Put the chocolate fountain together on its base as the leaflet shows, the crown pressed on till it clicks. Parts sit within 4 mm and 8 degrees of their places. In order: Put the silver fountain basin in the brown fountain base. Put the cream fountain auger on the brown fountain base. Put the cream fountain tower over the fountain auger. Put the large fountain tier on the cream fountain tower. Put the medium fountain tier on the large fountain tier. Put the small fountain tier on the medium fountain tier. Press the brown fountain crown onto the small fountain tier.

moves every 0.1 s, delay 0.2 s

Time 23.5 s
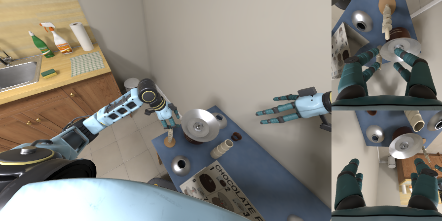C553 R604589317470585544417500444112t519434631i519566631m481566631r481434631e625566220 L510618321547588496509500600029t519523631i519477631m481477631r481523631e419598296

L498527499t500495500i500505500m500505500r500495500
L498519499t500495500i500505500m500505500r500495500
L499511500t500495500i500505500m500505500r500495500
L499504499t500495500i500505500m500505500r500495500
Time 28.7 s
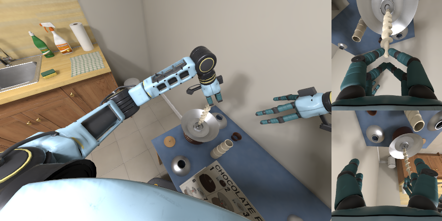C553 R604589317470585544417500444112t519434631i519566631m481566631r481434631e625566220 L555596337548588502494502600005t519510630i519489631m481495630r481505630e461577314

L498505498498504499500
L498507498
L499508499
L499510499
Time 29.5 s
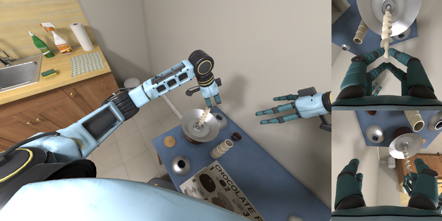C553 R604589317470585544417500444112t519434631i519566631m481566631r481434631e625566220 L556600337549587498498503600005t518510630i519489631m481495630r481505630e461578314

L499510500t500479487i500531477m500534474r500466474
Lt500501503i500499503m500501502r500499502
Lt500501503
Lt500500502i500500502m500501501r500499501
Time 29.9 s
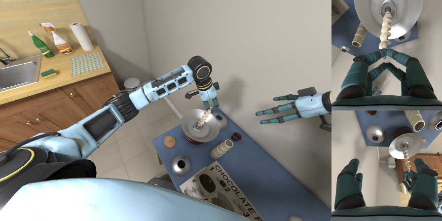C553 R604589317470585544417500444112t519434631i519566631m481566631r481434631e625566220 L555605337548588498498504600000t518505628i519495628m481495630r481505630e460580312

Lt500493497i500511495m500513494r500487494
Lt500480488i500529481m500531479r500468479
Lt500480488i500530480m500532478r500468478
Lt500487493i500520488m500522486r500478486
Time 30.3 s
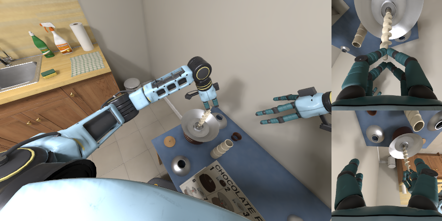C553 R604589317470585544417500444112t519434631i519566631m481566631r481434631e625566220 L555605337548588498498503600000t518506631i519494631m481494632r481506632e460581312

Lt500493497i500512494m500515492r500486492
Lt500497498i500508495m500510494r500491494
Lt500508500i500495499m500496498r500505498
Lt500518501i500483501m500482500r500517500
Lt500519501i500480501m500480500r500519500
Lt500513501i500485501r500515501
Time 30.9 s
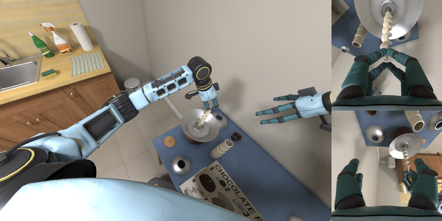C553 R604589317470585544417500444112t519434631i519566631m481566631r481434631e625566220 L555605337548588498498503600000t518507630i519494630m481494631r481507631e460581312

Lt500505500m500492500
Li500498500m500498500r500502500
Lt500499500
hold
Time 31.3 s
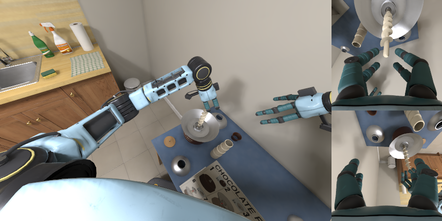C553 R604589317470585544417500444112t519434631i519566631m481566631r481434631e625566220 L555605337548588498498503600033t518525631i519476631m481475631r481524631e460581312

Li500501500m500501500
hold
Lr500499500
Lt500499500i500501500m500501500
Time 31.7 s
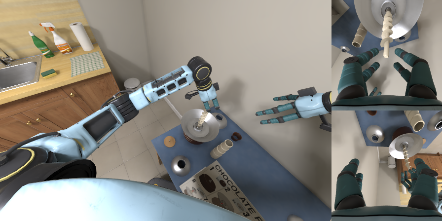C553 R604589317470585544417500444112t519434631i519566631m481566631r481434631e625566220 L555605337548588498498503600032t518524631i519476631m481476631r481524631e460581312

hold
hold
R492505495500496500500t500502500i500497500m500498500r500503500 L498488499t500502500i500498500m500498500r500502500
R484513492499492499500t500512500i500487500m500488500r500512500 L495477499t500515500i500486500m500486500r500514500
R473523486499486499500t500512500m500488500r500512500 L481472499t500526500i500474500m500474500r500526500
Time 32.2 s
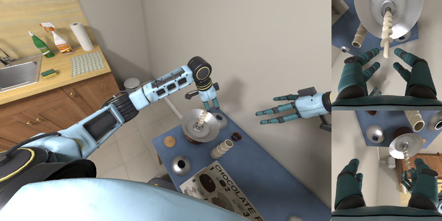C553 R604589317470585544417500444112t519434631i519566631m481566631r481434631e625566220 L555605337548588498498503600030t518523631i519477631m481477631r481524631e460581312

R463531481498481498500t500511500i500488500m500489500r500511500 L464476499501501499500t500534500i500465500m500465500r500535500
R456537478498478498500t500511500i500489500m500489500r500511500 L446487500501501498500t500529500i500468500m500468500r500532500
R452540476498476498500t500512500i500488500m500489500r500511500 L434498500t500518499i500479499m500479499r500521499
R452542476498475498500t500511500i500488500m500489500r500511500 L428505500501501498500
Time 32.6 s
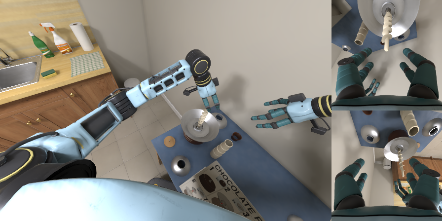C553 R596596313465586538427500432089t519447631i519553631m481553631r481447631e624567218 L549598337549587498498503600088t518554632i519449632m481449632r481551632e453580314

R453543476498475498500t500504500i500496500m500491500r500504500 L426509499
R460545479499479498500t500503500i500496500m500496500r500504500 L426510498501502499500
R467545482499483499500t500501500i500499500m500500499r500501500 L426511498500502499500
R479536488499489499500t500508499i500489499m500491499r500511499 L427511499500502499500
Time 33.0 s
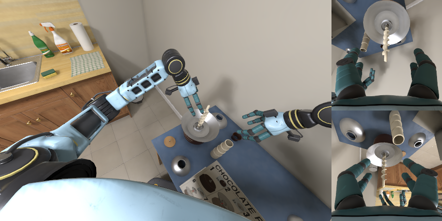C553 R583608306460587527444500417067t519459631i519542631m481543631r481457631e624570217 L531598337551586500499501600112t518565631i519435631m481435631r481566631e439584313

R488525493t500501500i500498500m500498500r500503500 L430510499500502499500
Rt500507499i500489499m500489499r500511499 L441508499501501499500
Rt500497500i500503500m500502500r500498500 L454507499
L472504499
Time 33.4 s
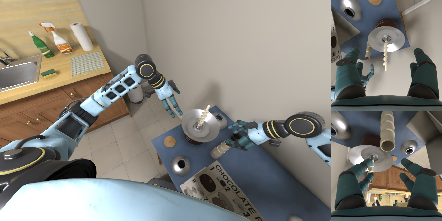C553 R575620302457588520457500410057t519463631i519536631m481537631r481463631e622576218 L509601337553585499500500600112t518566631i519434631m481434631r481566631e418586306

hold
hold
R500500499 L498500499
hold
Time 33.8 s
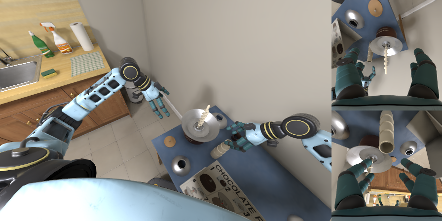C553 R575622302457588520458500409061t519461631i519538631m481538631r481462631e622576218 L498603337553585500501500600112t518566631i519434631m481434631r481566631e408585300

hold
hold
hold
R500509499t500505500i500495500m500495500r500505500
R501519499501500500500
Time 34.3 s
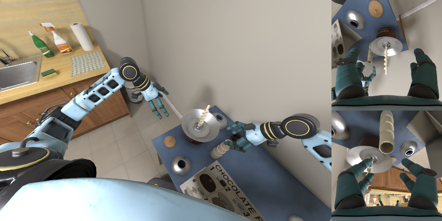C553 R575622302457588520458500409062t519460631i519539631m481539631r481461631e622576218 L497603337553585500501500600112t518566631i519434631m481434631r481566631e408585300

R501527499t500505500i500495500m500495500r500505500
R500530499t500505500i500495500m500495500r500505500
R500528499t500505500i500495500m500495500r500505500
R500525499t500505500i500495500m500495500r500505500
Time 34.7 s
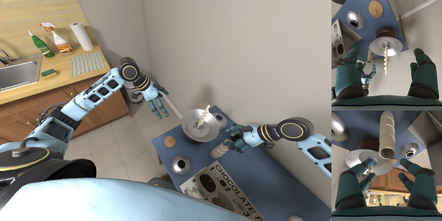C553 R575627302457588520458500409053t519465631i519534631m481534631r481465631e621578217 L497603337553585500501500600112t518566631i519434631m481434631r481566631e408585300

R500517498t500505500i500495500m500495500r500505500
Rt500505500i500495500m500495500r500505500
Rt500505500i500495500m500495500r500505500
R499501499t500505500i500495500m500495500r500505500
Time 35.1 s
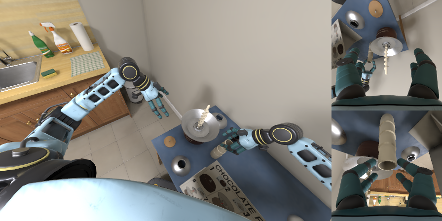C553 R575635302457588520458500409041t519472631i519529631m481529631r481471631e620581217 L497603337553585500501500600112t518566631i519434631m481434631r481566631e408585300

Rt500505500i500499500m500495500r500505500
Rt500499500m500495500r500505500
Rt500499500m500495500r500505500
Ri500499500m500495500r500505500
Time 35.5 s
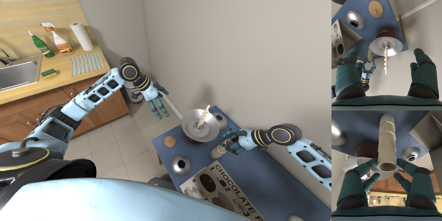C553 R575635302457588521458500409035t519476631i519527631m481523631r481476631e620581217 L497603337553585500501500600112t518566631i519434631m481434631r481566631e408585300

Rm500495500r500505500
Rm500495500r500505500
Rm500495500r500505500
Rm500495500r500505500
